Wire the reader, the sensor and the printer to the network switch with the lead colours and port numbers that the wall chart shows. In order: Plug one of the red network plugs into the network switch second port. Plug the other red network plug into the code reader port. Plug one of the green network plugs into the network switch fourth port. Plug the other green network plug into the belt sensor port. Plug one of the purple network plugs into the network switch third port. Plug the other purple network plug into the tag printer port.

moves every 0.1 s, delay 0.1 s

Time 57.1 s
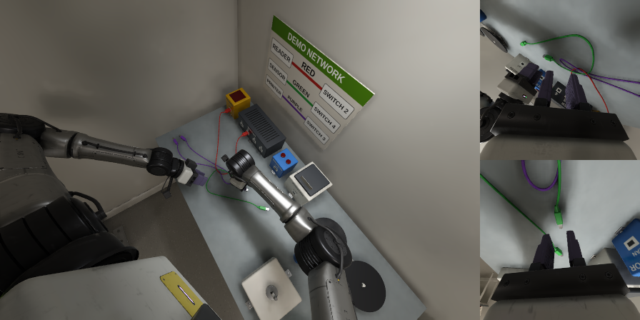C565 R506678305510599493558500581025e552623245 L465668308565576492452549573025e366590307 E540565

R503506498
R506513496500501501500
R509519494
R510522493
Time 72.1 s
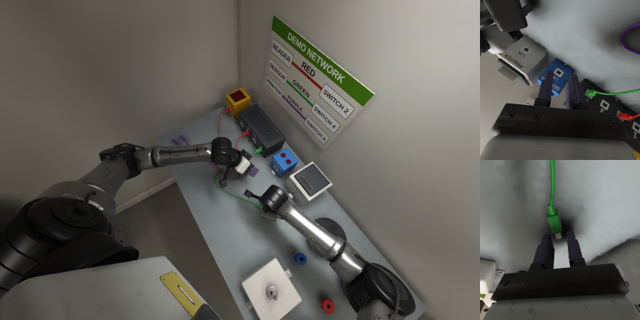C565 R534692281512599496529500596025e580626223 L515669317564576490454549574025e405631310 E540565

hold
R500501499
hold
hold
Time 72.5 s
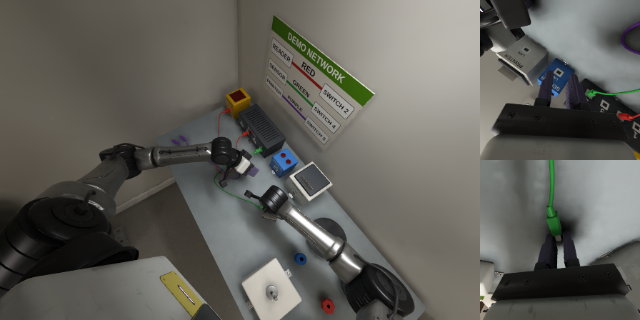C565 R534693281511599496529500596008e580626223 L515669317564576490454549574025e405631310 E540565

hold
R500499500
R500494501
R501488502501499500500
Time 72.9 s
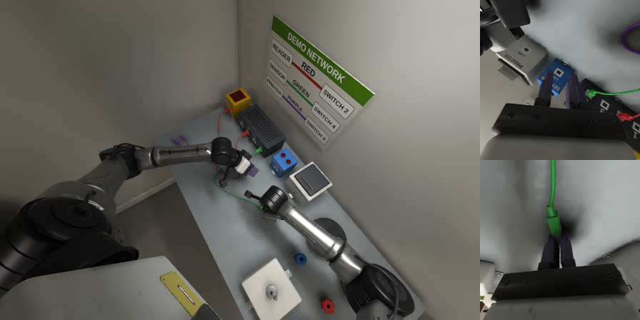C565 R534692281511599496529500596007e581626223 L515669317564576490454549574025e405631310 E540565

R502478505504496499500
R505469509508492498500
R507465515513486497500
R508467519517482498500e518483497
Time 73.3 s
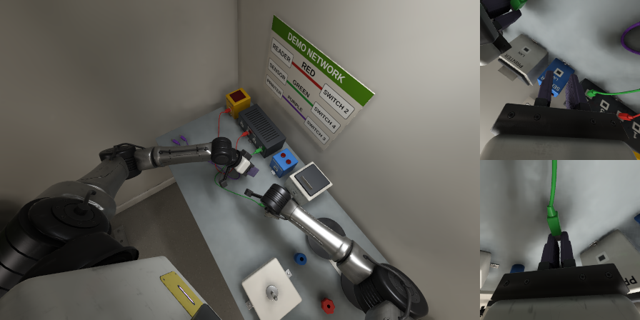C565 R536681285514599509518489598007e586620223 L515669317564576490454549574025e405631310 E540565

R508471522519479499500e519485493 L500498498499500499500
R507475523520478500500 L500496495497500498500
R507478524521478501500 L499492491494500497500
R506480523521478503500 L500489488492500495500
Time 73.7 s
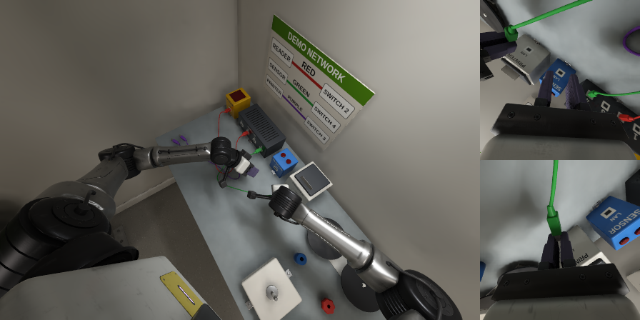C565 R539670294507592539488462592007e593614220 L515667315566574487455553572025e403631310 E540565

R504482524520478505500 L500487485490500494500
R500486525520478507500 L502487482488500493500
R494493528518479507500 L505491482489500494500
R489500528516482507500 L508497485492500495500
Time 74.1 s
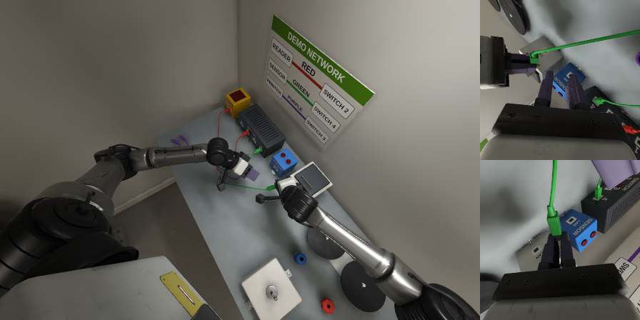C565 R539664304484577561467437570007e598611215 L516662308572565476460567563025e401631308 E540565

R486506522510488506500 L508501490495500497500
R487510514505495503500 L506503495
R492508507501499501500 L503502498
R497504503
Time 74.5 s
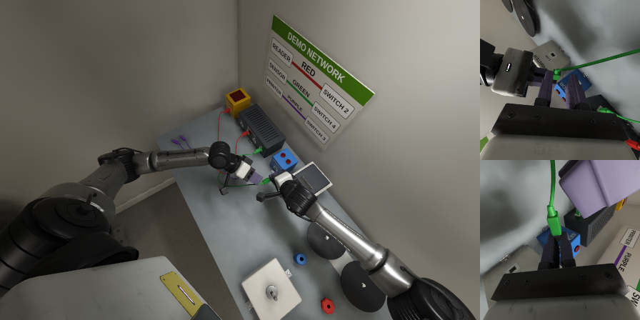C565 R534667311473570566463429560007e595614218 L518663306574562474462571560025e403633307 E540565

hold
R500500500
L500501500
L504504499
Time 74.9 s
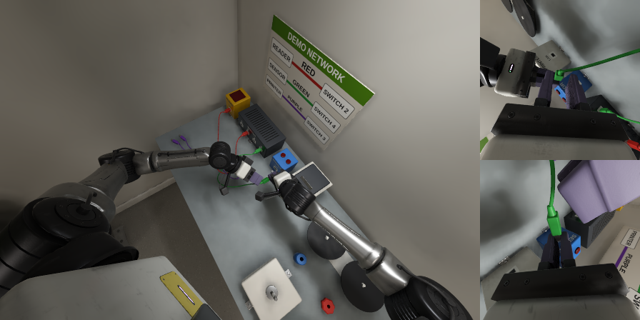C565 R534667311473570566463429560007e595614218 L518663306574562474462571560025e403633307 E540565

L508507497500500499500
L512509496
L512510496
L511508497
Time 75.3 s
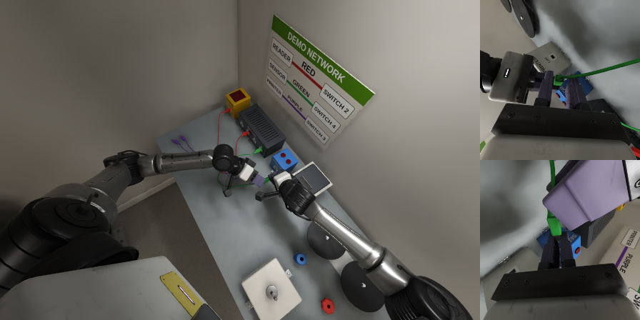C565 R534667311473570566463429560007e595614218 L523666304574561474463571560025e407636305 E540565

L508506497
L505504498
L503503499
hold
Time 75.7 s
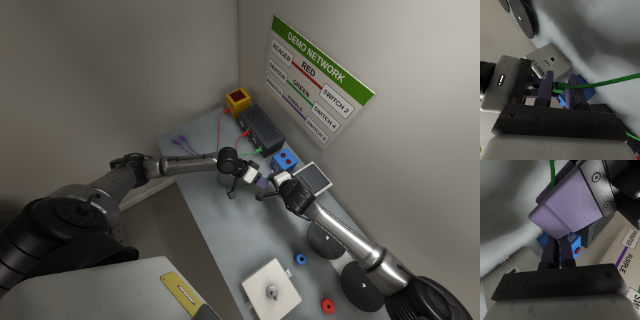C565 R534667311473570566463429560007e595614218 L525668303574561474463571560025e410638305 E540565

L501501500
L500500500500500500475
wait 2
L500500500
hold
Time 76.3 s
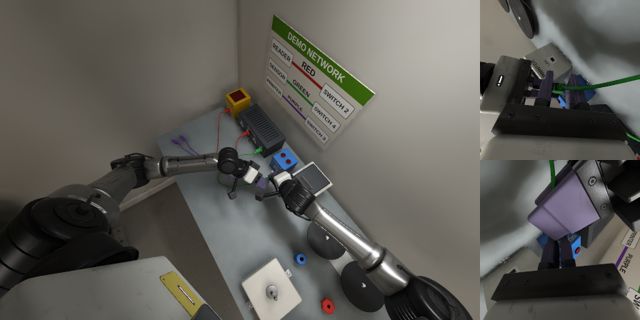C565 R534667311473570566463429560007e595614218 L525668303574561474463571560020e410638305 E540565

hold
hold
hold
R500500500500500500518
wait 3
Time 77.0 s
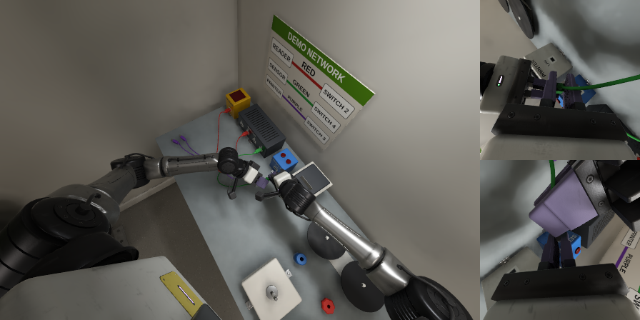C565 R534667311473570566463429560008e595614218 L525668303574561474463571560015e410638304 E540565

hold
hold
R502497498
R506493496
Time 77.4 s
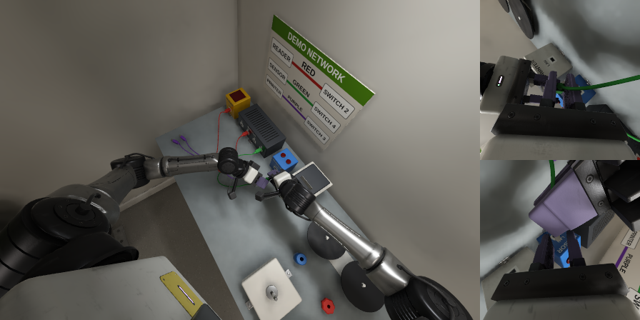C565 R534667311473570566463429560025e595613218 L525668303574561474463571560015e410638305 E540565

R514485489 L501500501502500501500
R522478481500499498500 L501500502504500503500
R526473470500499495500e527476474 L501499504509500505500
R525474460500499492500e527476468 L501499508514500508500
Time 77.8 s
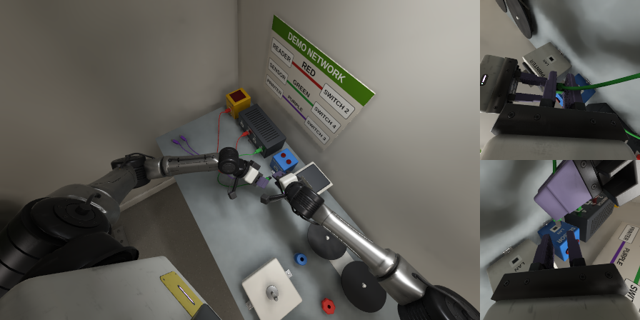C565 R540660305474571566461430560025e603607211 L525668304573564476461567563015e411638305 E540565

R522476453499499489500 L500499510518500511500
R521478451499498488500 L500499512521500514500
R522478451500498487500 L501499513522500514500
R522478451501498487500 L501498514523499514500
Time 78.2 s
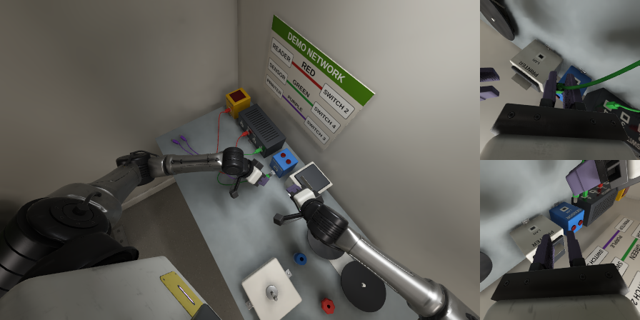C565 R550650286484574565450437560025e612598195 L525668308561579495452541578015e417638308 E540565

R520479453502497487500 L501497513522499513500
R518481457502497489500e511480459 L500497511519500512500
R514485467502498491500e507483468 L500498509515500510500
R510490478501499494500 L500499507510500507500
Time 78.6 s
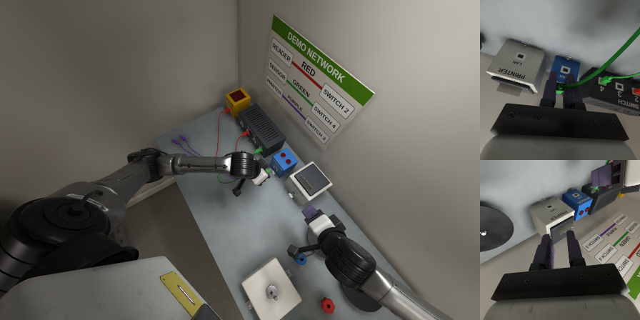C565 R558641268494574567438445556025e617591179 L526667313546586520448509585015e424637310 E540565

R505495488501499496500 L500499504506500504500
R502498495
L500500500
hold
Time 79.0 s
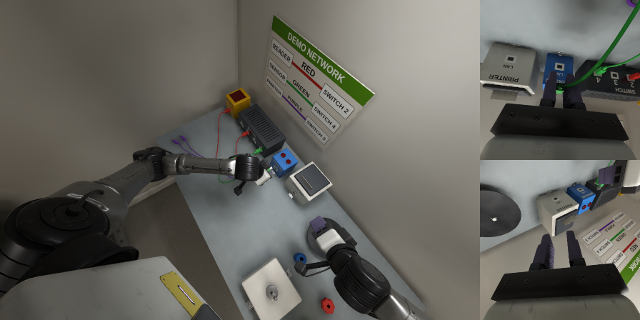C565 R560639263497573568435447555025e617589175 L526667315542587527447499585015e426637311 E540565

hold
L500507501
L501516502
L503531504
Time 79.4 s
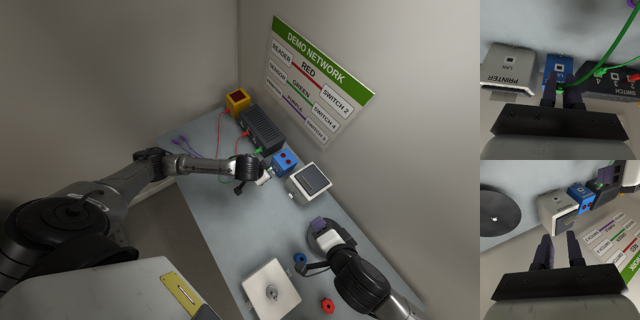C565 R560639263497573568435447555025e617590175 L526670315542587526447500585015e426638310 E540565

L505541506
L509539508
L512530509
L513516509
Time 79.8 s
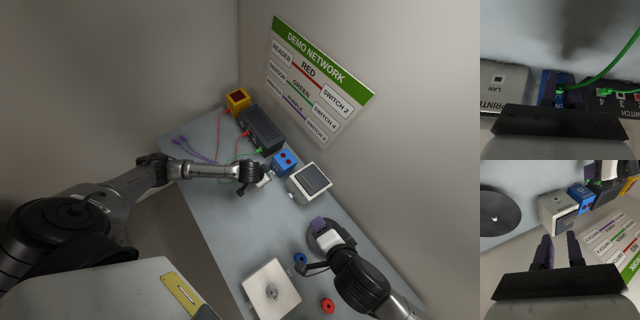C565 R560640263497574568435447555025e617590175 L529685318542587526447500585015e428641306 E540565

L511506508
L508500506
L507499505
L506499504
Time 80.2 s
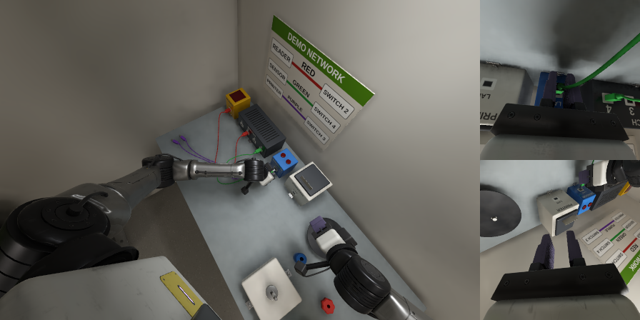C565 R560639263497573568435447555025e617590175 L533686321542587526447500585015e432642307 E540565

L506500503
L504500502
R500500500
hold
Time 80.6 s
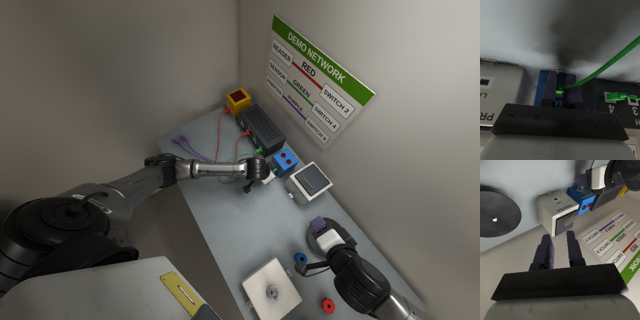C565 R559640263497574568435447555025e617590175 L534686322542587526447500585015e434641307 E540565

hold
L505500503500500499500
L509500506
L511500507
L511500507e510497505
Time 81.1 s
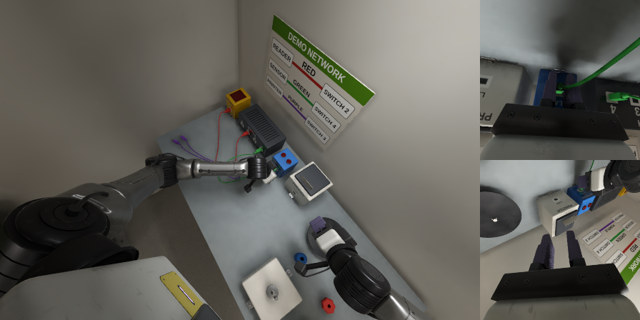C565 R559640263497574568435447555025e618590175 L536686323543587526447500585015e435641307 E540565

L511500507
L507500505
L504500503
L501500501
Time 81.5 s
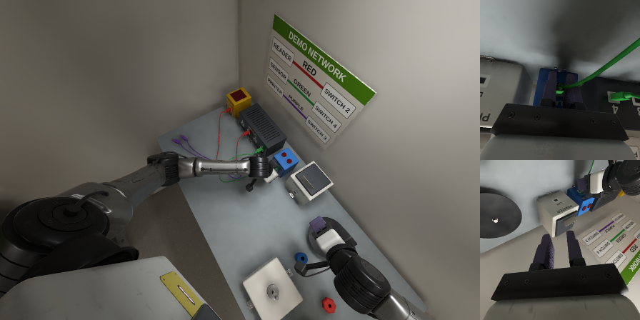C565 R559640263497574568435447555025e618589175 L537686323542587526447500585015e436640308 E540565

L500500500
hold
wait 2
L499500499500500500510
hold
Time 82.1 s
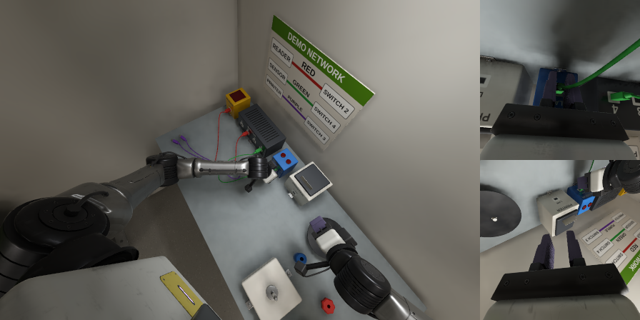C565 R559639263497573568435447555025e617589175 L536686323543586526447500585015e435641308 E540565

hold
hold
hold
hold
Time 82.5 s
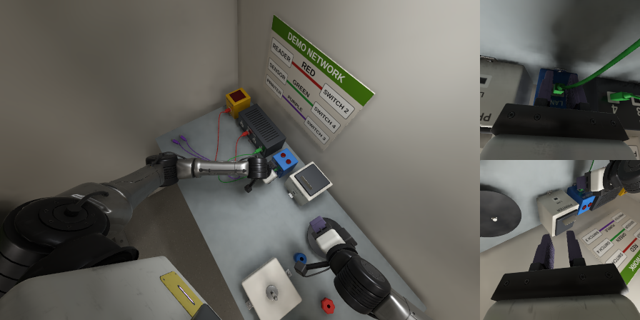C565 R559639263497573568435447555025e617589175 L536686322543587526447500585025e435641308 E540565

R500500501 L500498500
R498500505 L497492499
R496500511500500501500 L494484498
R492500522501500502500 L489472500500496500500
R489501532502500502500 L484464505500491500500
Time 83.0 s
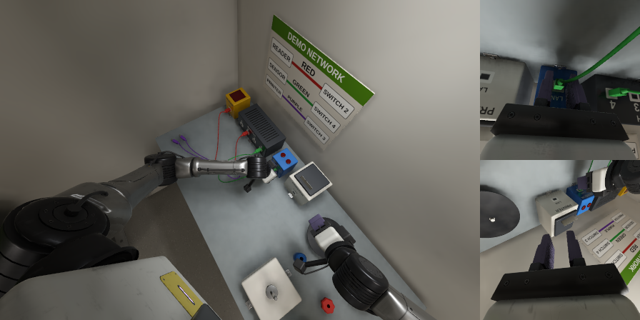C565 R558639266497573568435447555025e617591180 L534682322542587527447500585025e432640309 E540565

R486501541503500503500 L480468516500483500500
R484501546504500503500 L478478526500476500500
R483500548504501504500e488509543 L479485531500473500500
R483500548504501504500 L479486532500472500500
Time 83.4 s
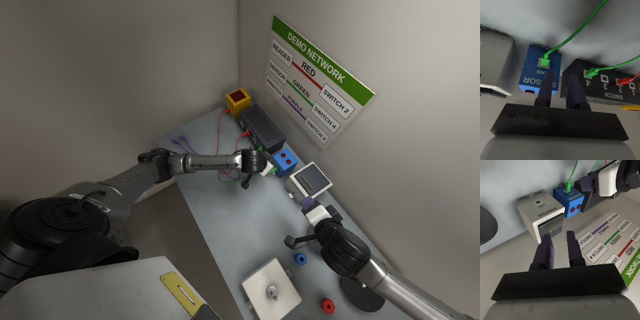C565 R553640283494570571438442552025e613595197 L526670329534586537426500568025e429639310 E540565

R484500548503500503500 L478486533500472500500
R484501547503500503500 L478487532500472500500e502498503
R484501547504500503500 L478488531500472500500e504497504
R484501546504500504500 L478488531501472500500
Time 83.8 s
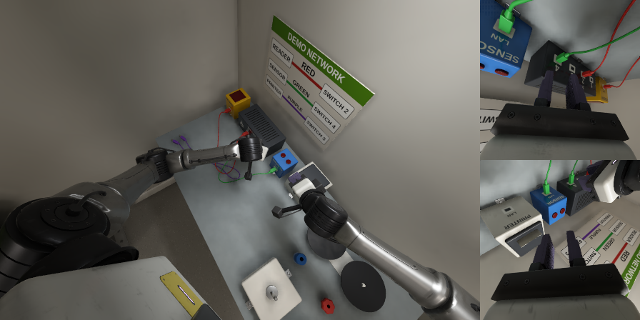C565 R546640303491567574441436550025e606599213 L517664342518587547406501534025e429638311 E540565

R486501541503500503500 L478488531501472501500
R488500533502501502500 L479489531500472501500
R492500523502501502500 L479489531500472500500
R496500514 L479489530500472500500
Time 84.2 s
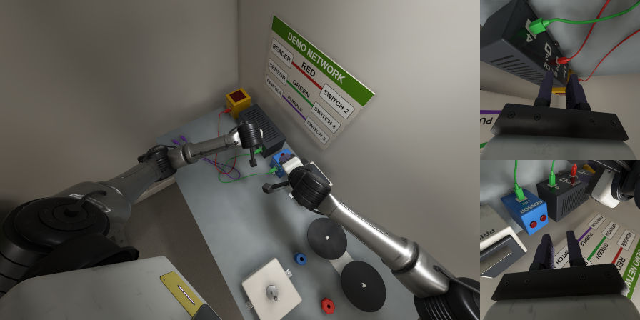C565 R540641319489563577444432548025e599601223 L508660356497587550400500494025e433637312 E540565

R498501506 L479490527501473500500
L483491524501477500500
L487493518500483501500e507494507
L491495512500489501500
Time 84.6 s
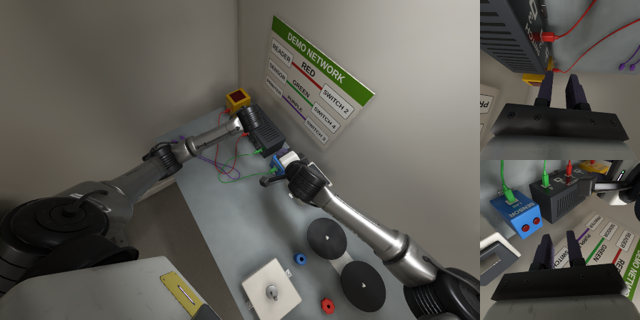C565 R539641321488563577445431547025e598601224 L500656366480586546409501459025e437635314 E540565

L496498506500494500500
hold
L500500499500500500500
hold
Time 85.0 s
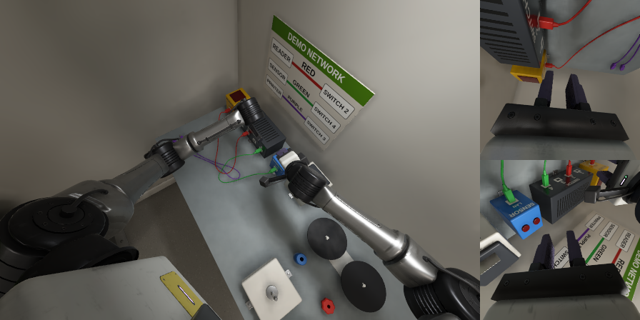C565 R539641321488563577445431547025e598601224 L499655369476586544412500452025e438635315 E540565

B500500501
B500500509
B500500524
B500500541
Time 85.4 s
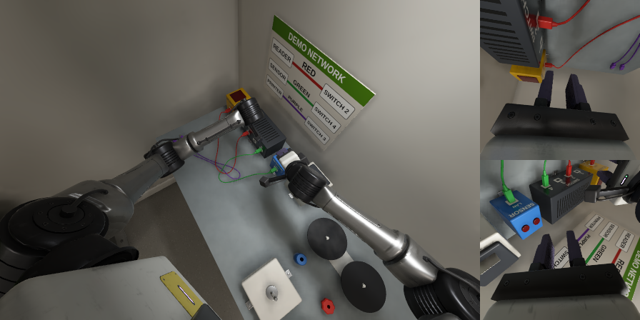C565 R540641321488563577445431547025e598601226 L499655368476586545412500453025e436635314 E540565

B500500556
B500500566
B500500571
L500500500 B500500570
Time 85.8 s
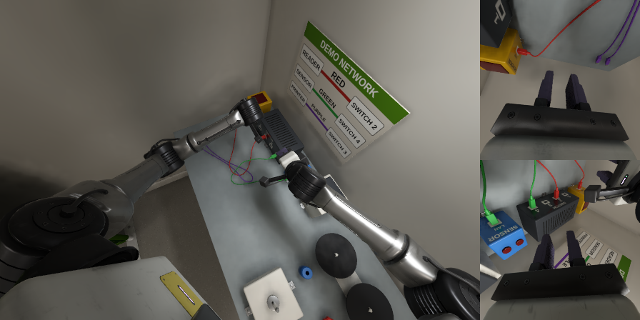C565 R539641321488563577445431547025e597601228 L499655369476586545412500453025e435635314 E540565

B500500565
B500500555
B500500541
B500500524
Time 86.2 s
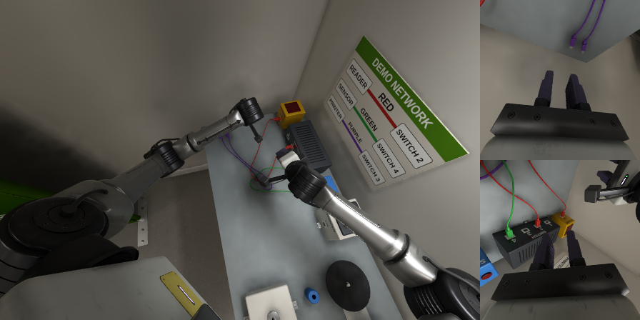C565 R539641321488563577445431547025e598601226 L499655369476586545412500453025e436635314 E540565

hold
hold
hold
hold
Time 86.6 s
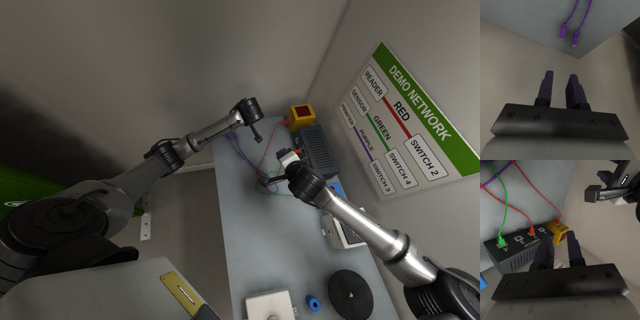C565 R539641321488563577445431547025e598601224 L499655369476586545412500453025e438635315 E540565

hold
R500502500 L500502500
R500508500e500508500 L500508500e500508500
R500516500e500516500 L500516500e500517500
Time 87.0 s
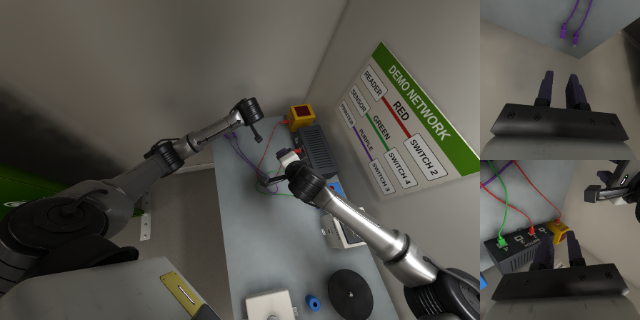C565 R539641321488563577445431547025e598602224 L499655369476586545412500453025e438636314 E540565

R500524500e500523500 L500524499e500523500
R500527500e499525499 L500527500e500524499
R500526500e499525499 L500526500e500523499
R500523500e500523500 L500523500e500522499
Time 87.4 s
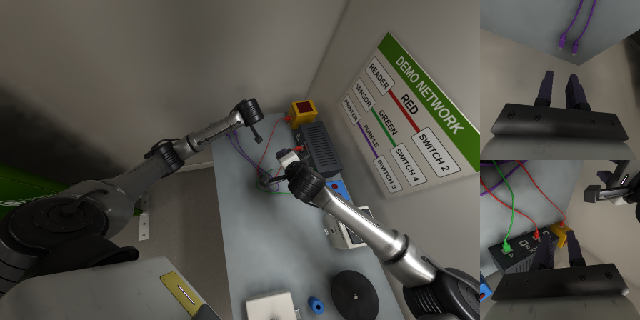C565 R539642321488563577445431547025e598603224 L499656369476586545412500453025e438636314 E540565

R500520500e500521500 L500520500e500521500
R500514500e502517501 L500514500e500519502
hold
hold
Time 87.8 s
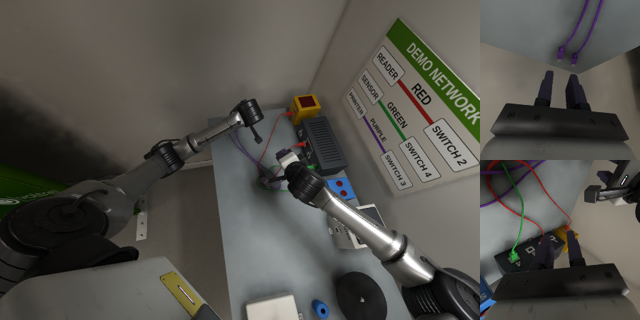C565 R539641321488563577445431547025e598601224 L499655368476586545412500453025e438635315 E540565

hold
hold
hold
L497505506
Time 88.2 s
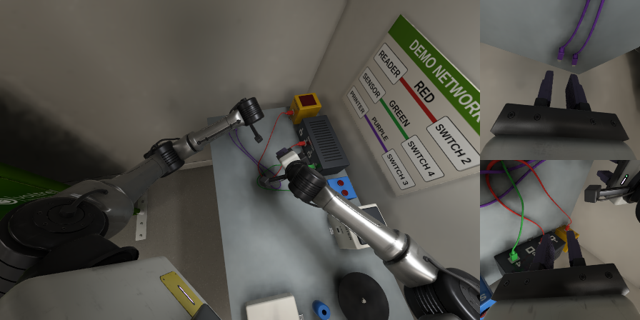C565 R539641321488563577445431547025e598601224 L499655369476586545412500453025e438635315 E540565

L493510513
L488517521
L485521525
L485522525
